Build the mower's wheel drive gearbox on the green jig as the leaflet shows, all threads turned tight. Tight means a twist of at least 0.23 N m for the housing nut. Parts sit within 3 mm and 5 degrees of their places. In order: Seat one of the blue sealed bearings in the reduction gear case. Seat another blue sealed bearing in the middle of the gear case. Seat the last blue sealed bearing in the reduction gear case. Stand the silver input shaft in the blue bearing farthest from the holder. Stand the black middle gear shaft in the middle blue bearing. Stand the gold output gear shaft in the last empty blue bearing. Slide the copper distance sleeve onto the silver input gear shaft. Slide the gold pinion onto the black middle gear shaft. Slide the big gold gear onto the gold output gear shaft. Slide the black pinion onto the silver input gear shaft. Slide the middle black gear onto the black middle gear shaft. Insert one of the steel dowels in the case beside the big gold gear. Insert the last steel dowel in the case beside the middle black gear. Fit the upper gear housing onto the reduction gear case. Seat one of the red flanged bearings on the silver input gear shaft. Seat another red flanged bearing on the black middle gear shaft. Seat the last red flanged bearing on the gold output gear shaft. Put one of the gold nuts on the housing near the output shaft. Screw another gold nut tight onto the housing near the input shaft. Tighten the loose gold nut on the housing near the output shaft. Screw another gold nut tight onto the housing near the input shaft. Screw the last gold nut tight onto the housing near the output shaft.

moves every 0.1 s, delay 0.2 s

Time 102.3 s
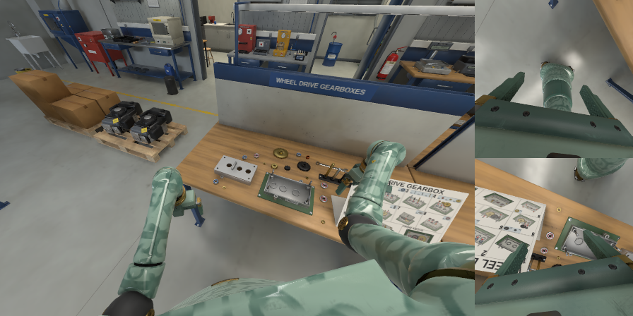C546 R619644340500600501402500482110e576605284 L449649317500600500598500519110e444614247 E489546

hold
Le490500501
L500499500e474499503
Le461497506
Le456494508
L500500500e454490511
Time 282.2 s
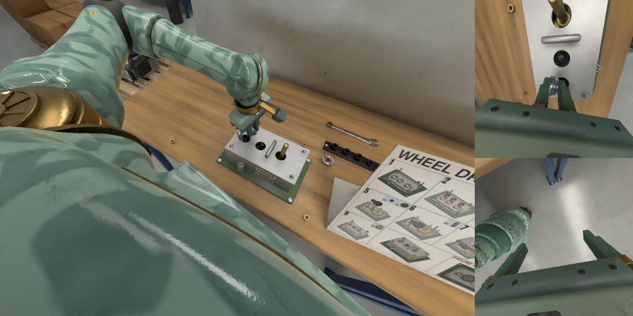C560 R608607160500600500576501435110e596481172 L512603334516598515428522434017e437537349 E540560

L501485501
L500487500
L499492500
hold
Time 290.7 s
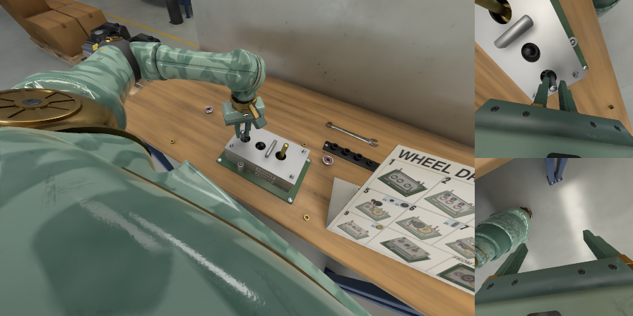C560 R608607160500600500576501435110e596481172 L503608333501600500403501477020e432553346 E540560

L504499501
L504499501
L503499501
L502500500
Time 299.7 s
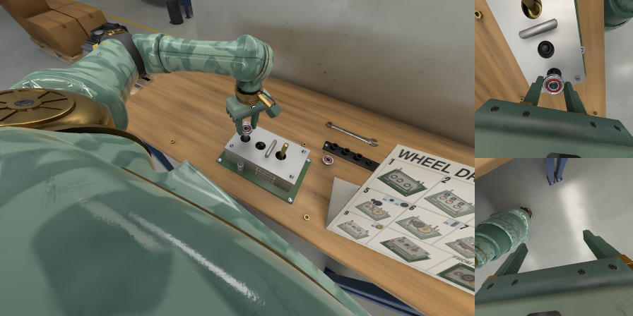C560 R608607160500600500576501435110e596481173 L506602334501600500412501452041e435551347 E540560

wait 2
L499505500500500501510
L499501500500500501507
L499495500
L499486500
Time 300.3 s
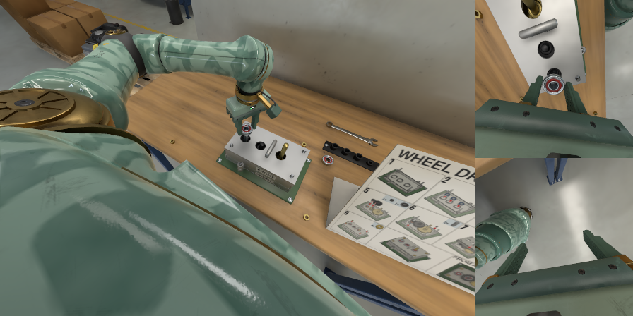C560 R608607160499600500576501435110e596481172 L506603334500600500412501452051e435551347 E540560

L499489499
L500495500
hold
hold
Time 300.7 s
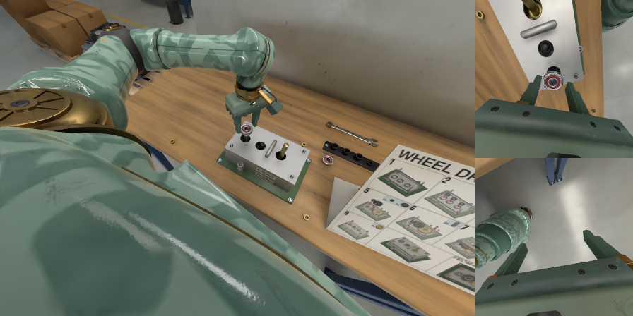C560 R608607160500600500576501435110e596481172 L506599334500600500412500452048e436549347 E540560

L500500499500500500472
hold
hold
hold
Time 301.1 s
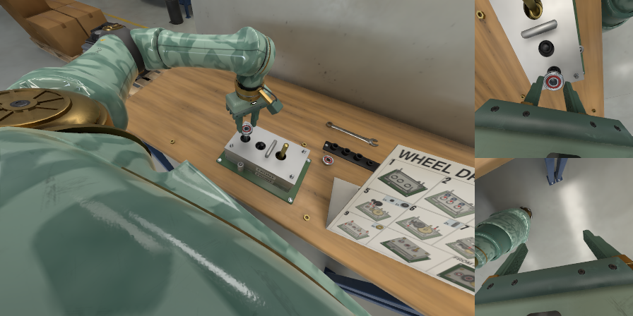C560 R608607160500600500576501435110e596481172 L506599334500600500412500452024e436549347 E540560

hold
L499504500
L500509500
L500513500
L500517500
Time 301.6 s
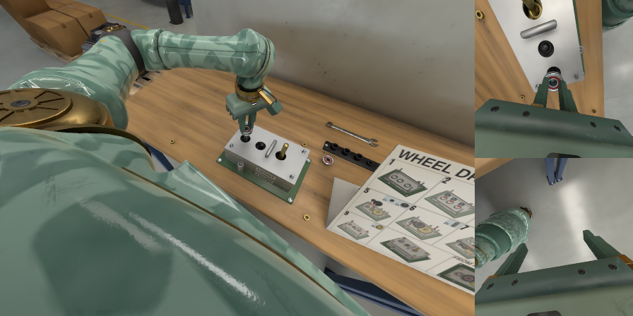C560 R608607160500600500576501435110e596481172 L506600334500600500412500452020e436549347 E540560

L499522500
L499523500
L499521500
L499518499
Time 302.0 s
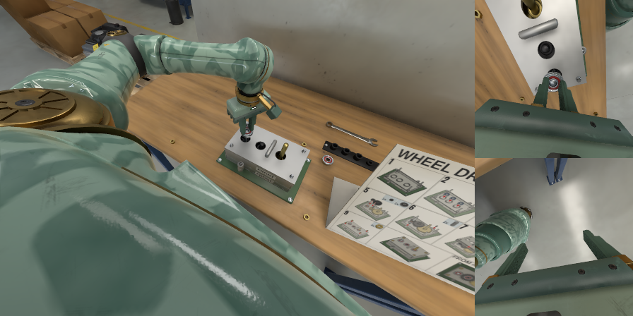C560 R608607160500600501576501435110e596481173 L507604334501600501412501452020e436551347 E540560

hold
hold
hold
L498515503
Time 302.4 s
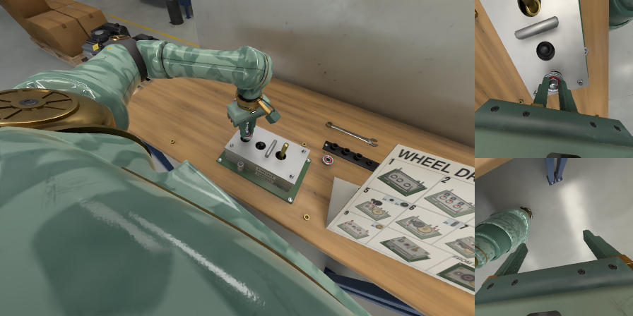C560 R608607160500600501576501435110e596481173 L507607334501600501412501452020e436553347 E540560

L496520505
L494519503
L494514499
L494513497
L495513494
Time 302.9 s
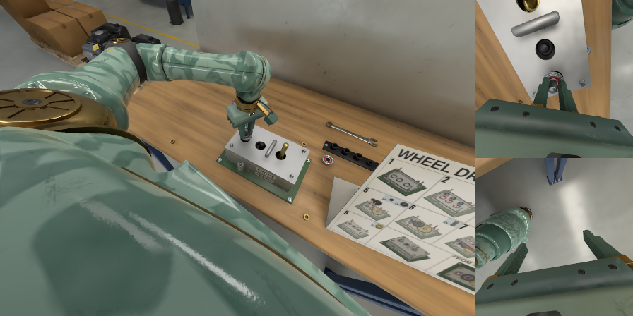C560 R608607160500600501576501435110e596481173 L506609335501600501412501453020e435554347 E540560

L498514494
L501514495
L503512497
L505510499
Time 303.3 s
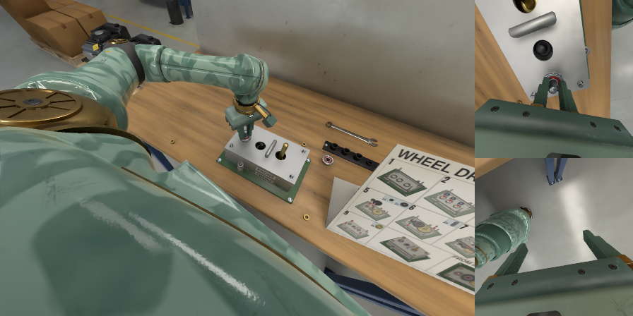C560 R608607160500600501576501435110e596481173 L506610334502600502412503452020e434555346 E540560

L504510501
L503510503
L500511505
L498511505
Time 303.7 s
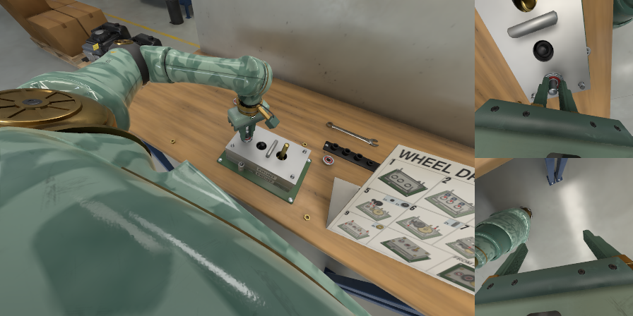C560 R608607160500600501576501435110e597481173 L507611334500600501412501452020e437555347 E540560

L498513502
L498514499
L499514498500500500500
hold
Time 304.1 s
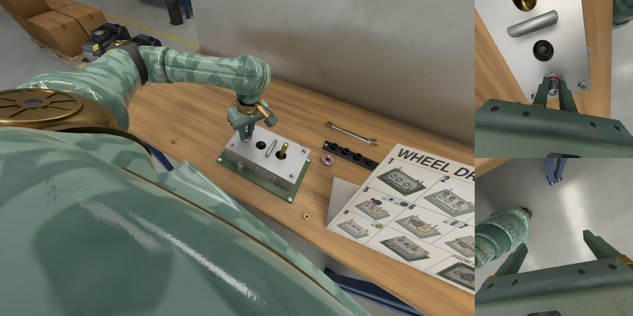C560 R608607160500600501576501435110e596481173 L506611335500600500412501453020e435555347 E540560

hold
L498507499
L498498499
L498480500499496500500
